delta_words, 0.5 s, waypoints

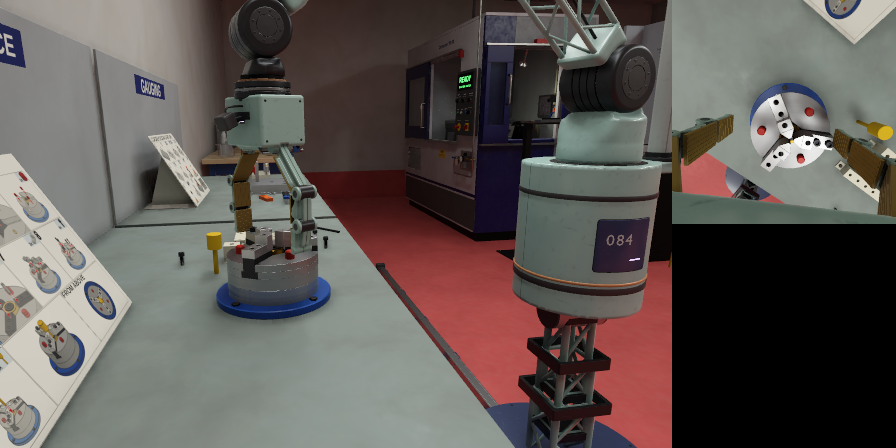R -116 199 755, 0 100 0, -63 0 78, 176. Camera 307, 0 22 98, 100 1 0

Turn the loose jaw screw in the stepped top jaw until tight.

R right 16 down 1 away 16 tipaway 0
